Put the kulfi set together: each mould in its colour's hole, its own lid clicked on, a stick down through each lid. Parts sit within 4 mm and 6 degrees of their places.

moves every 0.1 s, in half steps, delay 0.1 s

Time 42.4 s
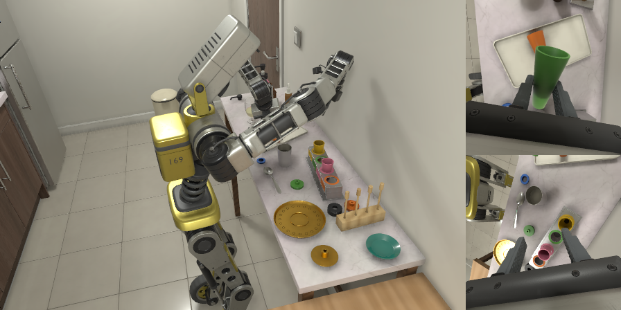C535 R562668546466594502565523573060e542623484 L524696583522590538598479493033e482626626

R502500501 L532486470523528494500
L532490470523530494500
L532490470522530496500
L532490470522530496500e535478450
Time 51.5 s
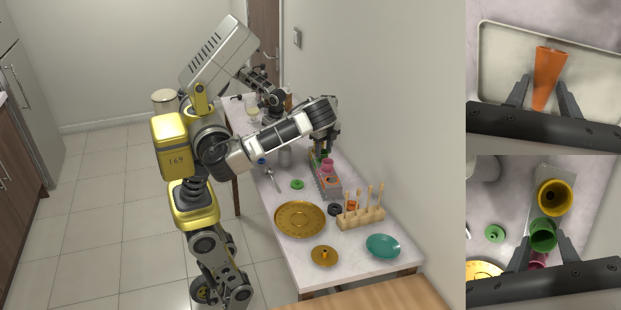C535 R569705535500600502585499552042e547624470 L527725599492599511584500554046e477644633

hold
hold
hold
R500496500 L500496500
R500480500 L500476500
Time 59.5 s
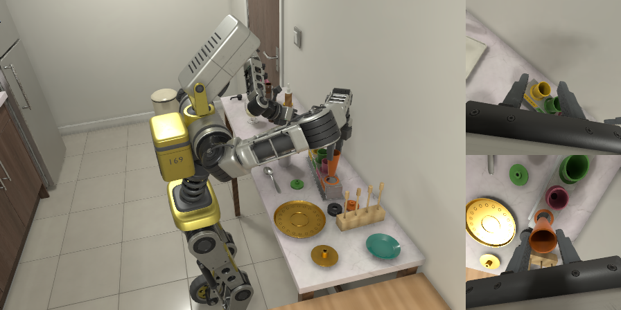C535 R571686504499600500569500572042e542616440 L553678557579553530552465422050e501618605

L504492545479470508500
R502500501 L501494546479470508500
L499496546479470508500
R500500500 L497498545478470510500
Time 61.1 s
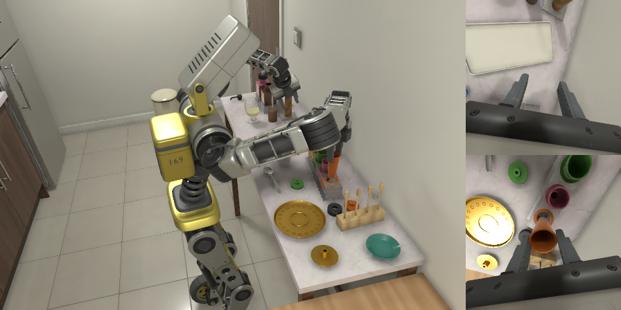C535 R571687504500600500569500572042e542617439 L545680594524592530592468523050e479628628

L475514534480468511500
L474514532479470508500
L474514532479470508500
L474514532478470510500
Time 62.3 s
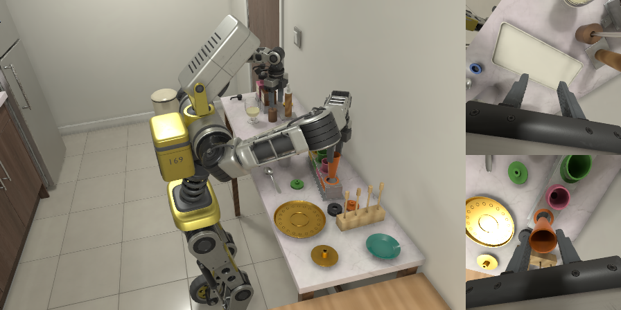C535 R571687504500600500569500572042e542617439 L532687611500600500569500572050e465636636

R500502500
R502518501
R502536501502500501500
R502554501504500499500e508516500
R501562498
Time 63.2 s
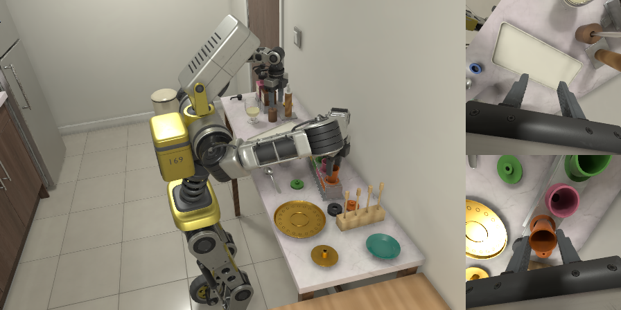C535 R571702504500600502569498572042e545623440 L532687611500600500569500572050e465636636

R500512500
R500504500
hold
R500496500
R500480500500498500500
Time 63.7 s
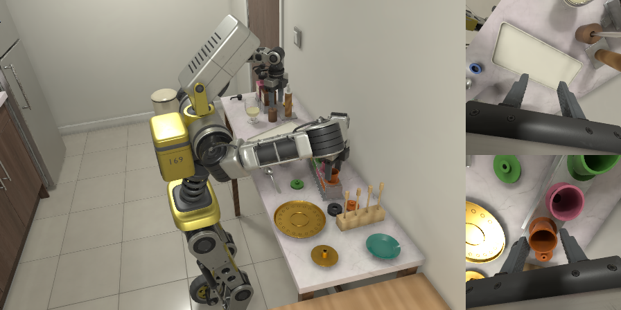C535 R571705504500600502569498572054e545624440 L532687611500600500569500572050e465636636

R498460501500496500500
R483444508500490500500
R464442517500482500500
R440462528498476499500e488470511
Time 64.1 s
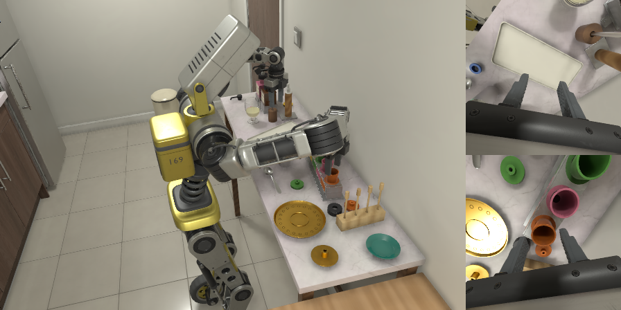C535 R569698504500600502566498575054e544621439 L532687611500600500569500572050e465636636

R420488537498474501482e495474526
R415520540498472501500
R422548538498472499500
R437570530500474500500
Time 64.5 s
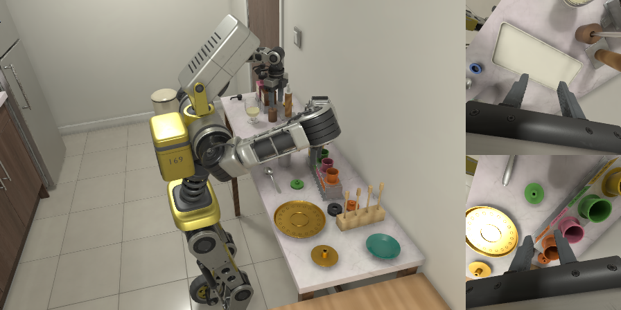C535 R554695512500600501551499586036e543616444 L532687611500600500569500572050e465636636

R451574523500476500500
R466562515500480500500
R481542509500486500500
R493522504
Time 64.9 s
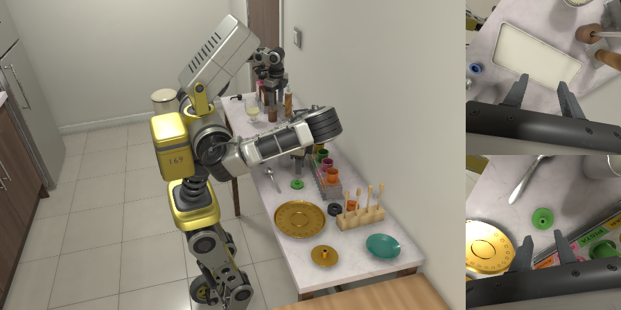C535 R543710517500600500533500594036e547622453 L532687611500600500569500572050e465636636

hold
hold
hold
hold
R500518500e501504511
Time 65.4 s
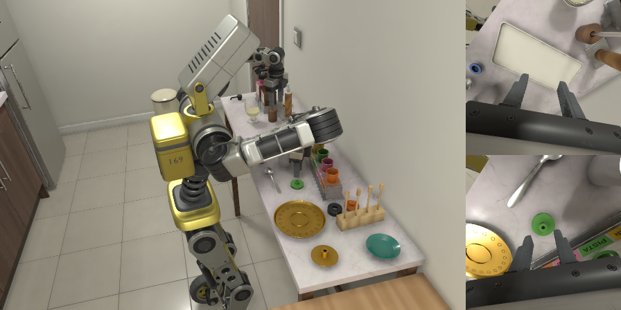C535 R542712517500600500532500595036e547623454 L532687611500600500569500572050e465636636

R500536500e504512514
R500548500e508522517
R500548500500498500500
R498540499
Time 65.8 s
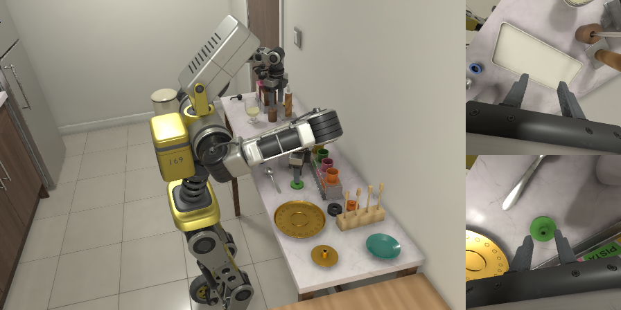C535 R542720517500600500532500595036e548625456 L532687611500600500569500572050e465636636

R500526500500500500500
R500512500
hold
hold
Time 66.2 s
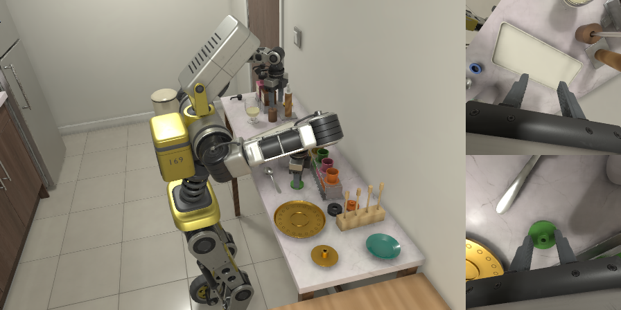C535 R542724517500600500532500595036e549629458 L532687611500600500569500572050e465636636

R500500500500500500464
hold
hold
hold
R500496500 L499498502500500500486
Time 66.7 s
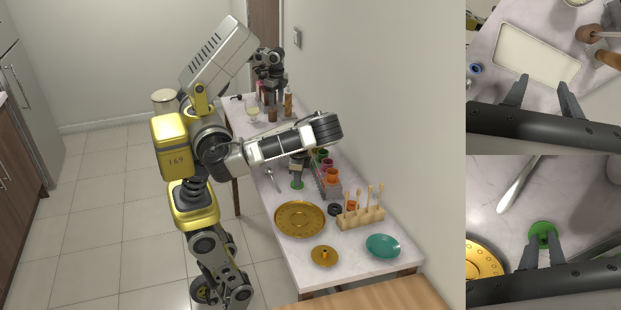C535 R542724517500600500532500595016e549629458 L532687611500600500569500572050e465636636

R500480500500496500500 L494486515499498498500
R505458504500492500500 L487472532
R517434513500482500500 L474458553497496495500
R533420522500472500500 L467452571493494494500
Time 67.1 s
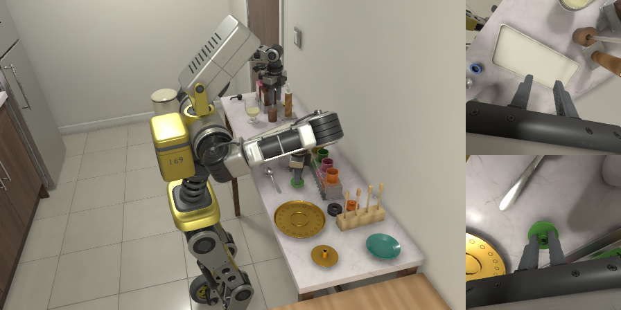C535 R542720518500600500529500596016e548627457 L531684614501600499569500573036e462636637

R547416531500466500500 L463454585494494492500
R556420535500464500500 L459464590494494492500
R562424539500462500500e495486524 L458472594494494492500
R563426541500462500500 L457482596494494492500
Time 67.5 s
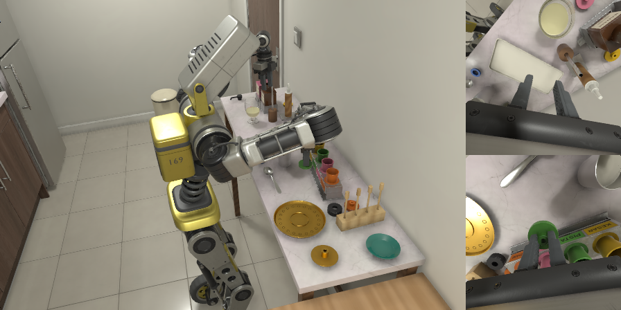C535 R552703524500600500506500600016e547623456 L523674631507600495565499576036e450639639

R560430543500464500500 L457492596496494493500
R558438538500466500500 L458504594496494493500
R545454530500474500500 L461520584495494494500
R530468519501484498500 L465534577495494494500
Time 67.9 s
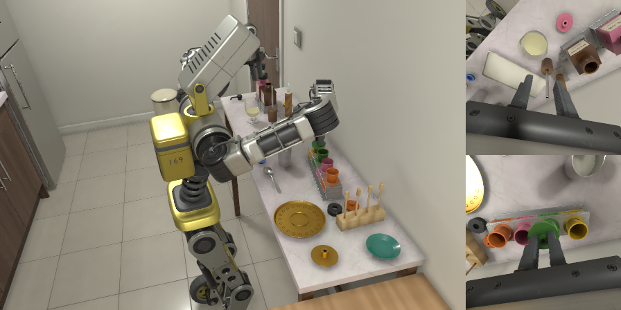C535 R565687532499600500480500598016e546621463 L514672652513599491562499579036e441643639

R514484508501492498500 L471554564496494493500
R506494502 L476570553496494493500
L482586539496494493500
L490598526494494492500
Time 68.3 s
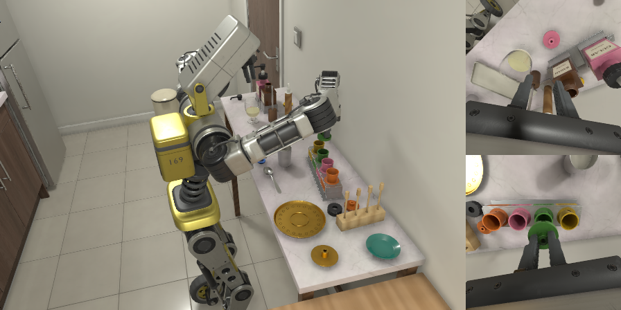C535 R569683535500600500472500596016e546621466 L507683666518598488558499581036e436647639

L496602513494494492500
L499596504496494493500
L500574500497496495500
L500548500497498497500
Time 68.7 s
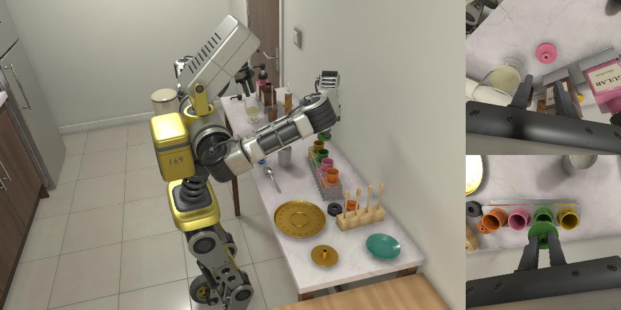C535 R569683535500600500472500596016e546621466 L506704670524596484555500584036e432650638

L502524501499498498500
hold
hold
hold
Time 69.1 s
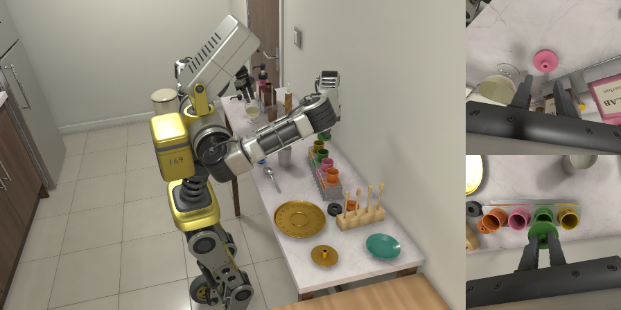C535 R569683535500600500472500596016e546621466 L506711670526595483554500584036e432651638

hold
R499520502
R499540502
R499558502
R500564500
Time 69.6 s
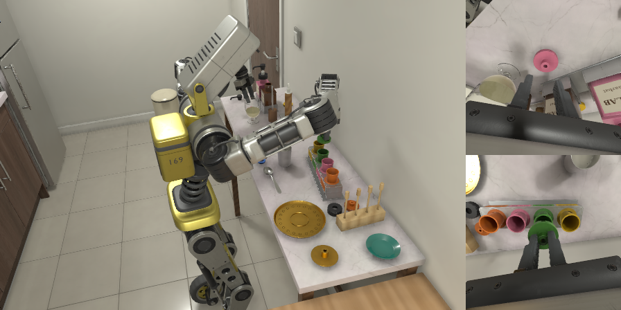C535 R569687535500600500472500596016e547623467 L506711670526595484554500584036e432651638

R500554500
R500536500
R500524500
R498518499
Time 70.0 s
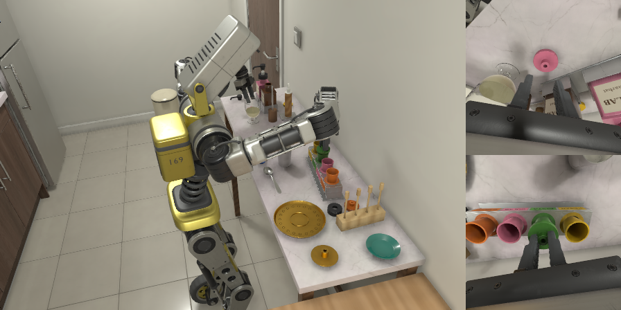C535 R569698535500600500472500596016e549629467 L506711670526595484554500584036e432651638

R498518499
R500520500
R500526500
R500532500
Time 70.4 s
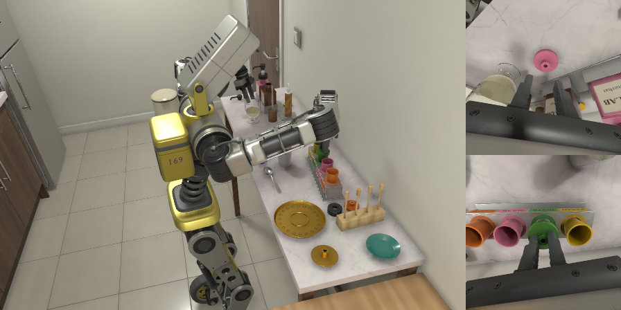C535 R569701535500600501472500596016e549630467 L506711670526595484554500584036e432651638

R500532500
R500530500
R501518498
R501506498
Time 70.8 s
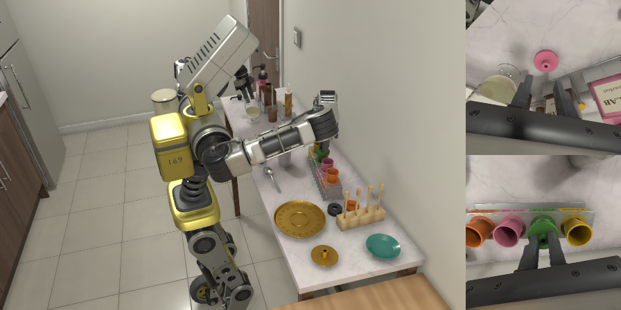C535 R569701535501600500472500596016e549630468 L506711670526595484554500584036e432651638

R498492499
R498484499e495484503
R500482500e495484503
hold
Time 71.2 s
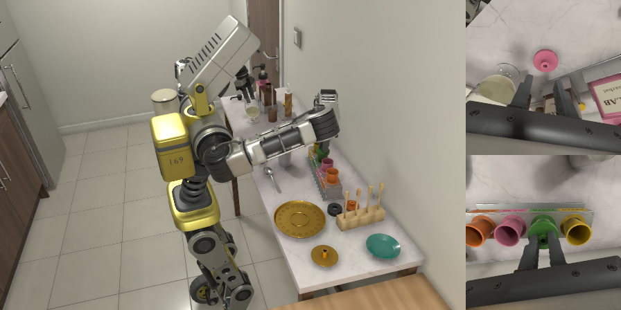C535 R569700535500600500472500596016e549629467 L506711670526595484554500584036e432651638

L500500500
hold
hold
L500518500
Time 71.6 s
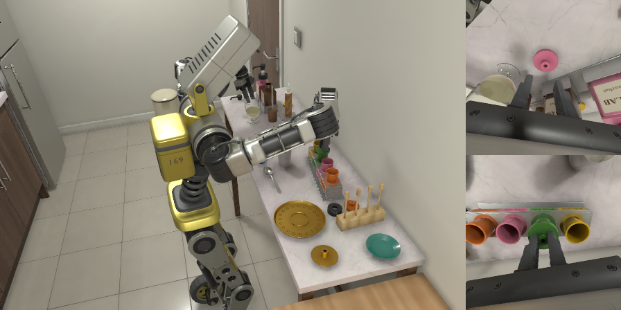C535 R569698535500600500472500596016e548628467 L506711670526595484554500584036e432651638

L502538501
L500550500
R500502500 L500548500
R500508500 L499538502
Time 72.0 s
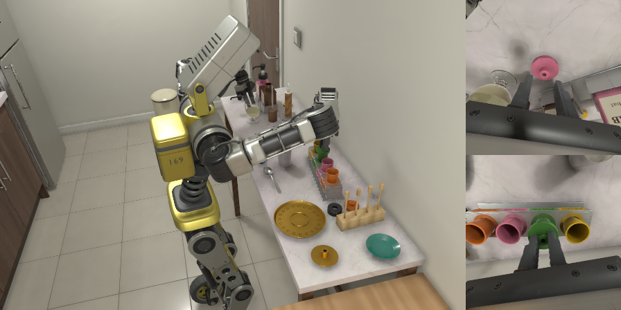C535 R569698535500600500472500596016e548628467 L506719670526595483554500584036e433651639

R500516500 L499524502
R500512500 L500512500
hold
hold
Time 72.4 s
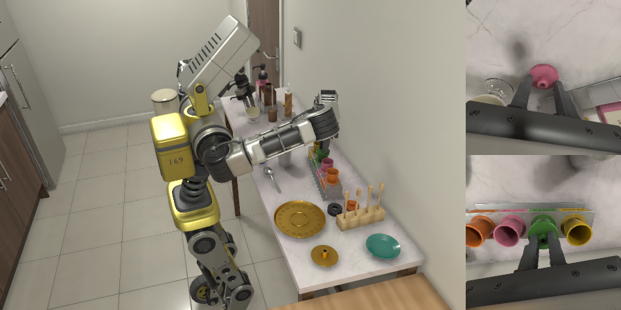C535 R569701535500600500472500596016e549629467 L506723670526595484554500584036e435652639

R500500500498500499518 L500502500500500500464
hold
hold
hold
R500498500 L500498500
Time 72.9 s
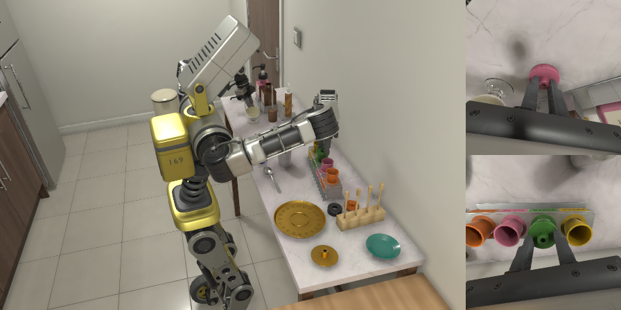C535 R569701535500600500472501596034e549629468 L506723670526595484554500584017e435652639

R501484498 L500480500
R500466494 L500454500500496500500
R503460470 L501424498500492500500
R507462442 L500402500500490500500
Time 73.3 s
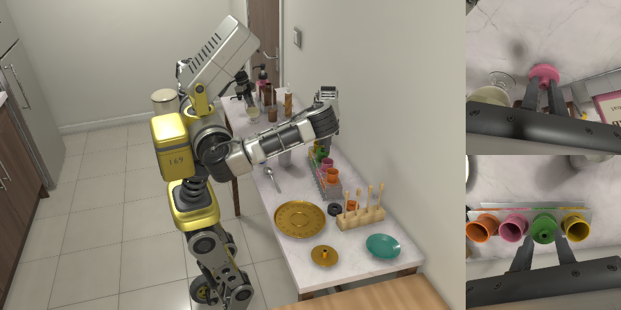C535 R569696534500600500472501596034e548627467 L506717670526595484552500585017e433652639

R512468416 L502390499500488500500
R514472404 L502388499500486500500
R513474400e483486408 L505392491499488502500
R513474400e478488410 L509396482499488502500
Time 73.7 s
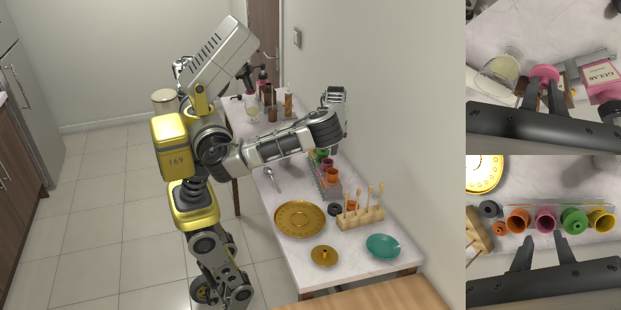C535 R571689516500600500472500596034e547624451 L507693670528595487544499590016e430650638

R513474400e475494414 L516408467500488500500
R513474398e470500416 L520420454500488500500
R513474398e467504420 L526436439498490499500
R513474400e466508425 L535448425498490499500
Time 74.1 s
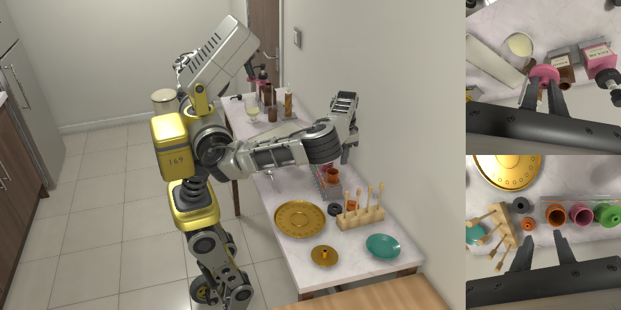C535 R574683494500600500472500596034e542622432 L510674662529595490536499593016e432648638

R513474400e464510431 L540466412500488500500
R513476398e461512434 L543482402500486500500
R515476398e461514441 L544492398498486499500
R515474400e463516448 L544496398498488499500
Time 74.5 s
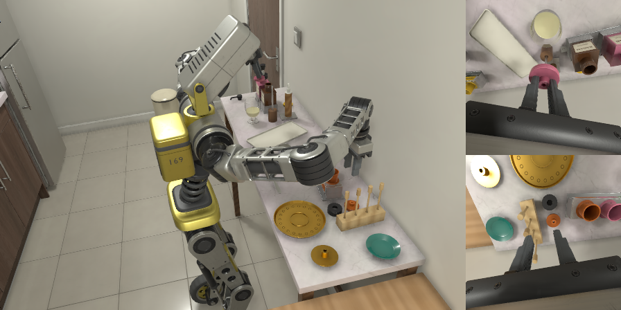C535 R577678472500600500472500596034e533624416 L519668642530595493527499596017e436646639

R514474404e465518454 L544500398498488501500
R511478412e469514464 L542502398498486501500e546476501
R510482432 L542502398500486500500e551472498
R505488454500500500500 L544498398501486498500
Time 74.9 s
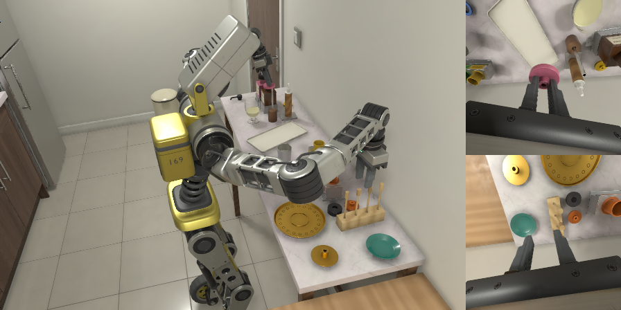C535 R580673452500600500472500596034e526628406 L528668620530595495517500599017e444642639

R502494478 L544500398498486499500
L544502398498488499500
R502500501 L544502398500488500500e581468478
L544500398500486500500e586462469
